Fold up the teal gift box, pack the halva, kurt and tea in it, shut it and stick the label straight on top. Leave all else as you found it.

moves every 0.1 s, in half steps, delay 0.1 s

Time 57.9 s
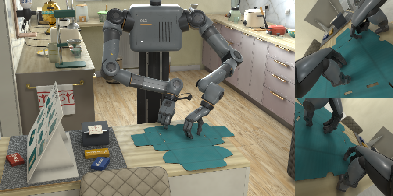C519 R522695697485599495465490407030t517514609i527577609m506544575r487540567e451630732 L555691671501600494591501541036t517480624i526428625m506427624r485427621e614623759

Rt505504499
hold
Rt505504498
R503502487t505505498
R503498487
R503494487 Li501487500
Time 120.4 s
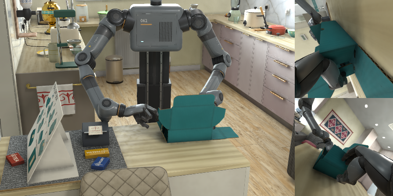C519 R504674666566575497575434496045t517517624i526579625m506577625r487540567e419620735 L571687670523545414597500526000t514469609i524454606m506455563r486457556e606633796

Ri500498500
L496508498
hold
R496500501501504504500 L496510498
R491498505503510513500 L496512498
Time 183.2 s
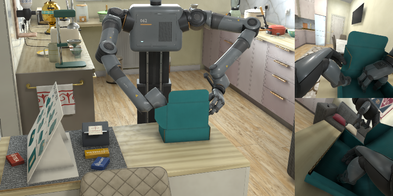C519 R533690669499600500599501511043t517518624i526576625m506577624r487540567e450603710 L567664678437563454460524588042t517484623i526427624m506423625r487460567e637584767

L466508458480476498500i500498500
Ri500505500 L472512453482478497500i500497500
Rt499497500i500505501m500502502 L475516450482480497500i500497501
L483516460486484498500i500496501
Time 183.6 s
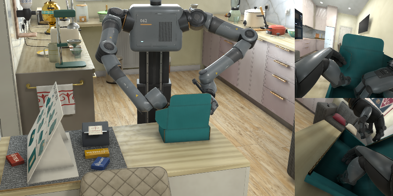C519 R534691669499600499599501511043t517517624i526576624m506577624r487540567e450602710 L560666668448555434445538575042t517484623i526425624m506424625r487460567e631599761

Rt499496500 L491510476m500499500
L497506490499498498500
L499504493m500498500
hold
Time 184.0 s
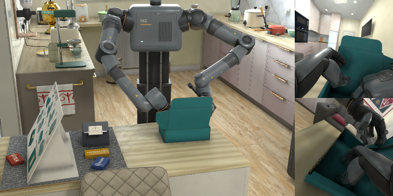C519 R534691669499600499599501511044t517516623i526576624m506577624r487540567e450603710 L560667667450554432444540573043t517484623i526423625m506424624r487460567e629603760

hold
Lm500498500
hold
Rt499497501m500503502 L505500503506506501500
Ri501506502 L517494525515516503500
L529492539521522504500
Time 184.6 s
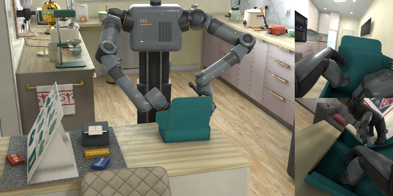C519 R533690669499600499599501511043t517517624i526577625m506577625r487540567e450603710 L561666670446557438448536577044t517483623i526424625m506422624r487460567e632597762

L534492542524526504500m500501500
L541494541524526504500
Rt500499499i501506500 L550494539524526504500
Rt501500499m500502501 L541498529518520503500
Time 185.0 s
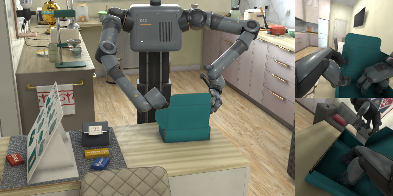C519 R533690669500600500599500511046t516515624i526577625m506578625r487540567e450603710 L571663682434564461465519592044t517484623i526423625m506423624r487460567e638580769

L520502512
Rt501501500 L504502499503502500500
Rm500501501 L502502493
Rt501502500
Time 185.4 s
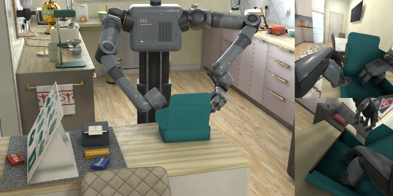C519 R533691669500600500599500511047t516515623i526577625m506578625r487540567e450603710 L572663683433565464466517593044t517484623i526423625m506423624r487460567e638576771

hold
Rt501502500i500505500
L498504488
Rt501503500 L492502468500498500500
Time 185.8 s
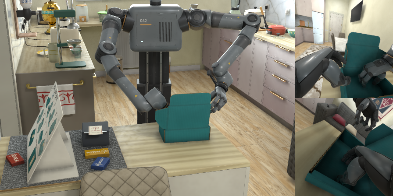C519 R533691669500600499599501511047t516515623i526578624m506578624r487540567e450603710 L572663683433565464466517593044t517484623i526423625m506423624r487460567e638577771

Ri500504501 L484502451496496501500
Rm500500501 L475506450489488499500
Rt501504500 L468512457482478497500
L466514458479474496500
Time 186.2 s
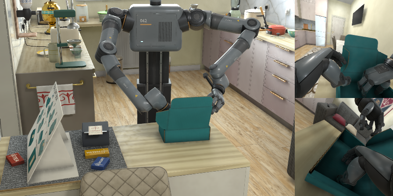C519 R533691669499600500599501511046t517515623i526577624m506578624r487540567e450603710 L565664673439561450456527586043t517484623i526425625m506423624r487460567e636586765

Rt501505500 L470518457479476496500i500498500
L477522452482478497500i500497500
Ri500503501m500499501 L481524454486482498500
L489516470492490499500
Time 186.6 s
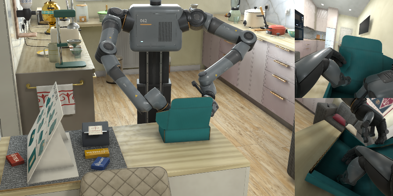C519 R533691669499600499599501511045t517516624i526578624m506578624r487540567e450603710 L561667665448555435446538575044t517484623i526422625m506424624r487460567e630601760

Rm500499501 Li500501500
Rt501504500 Lm500498501
Lm500497501
Rm500499501
Rt501504500 Lm500496502
hold
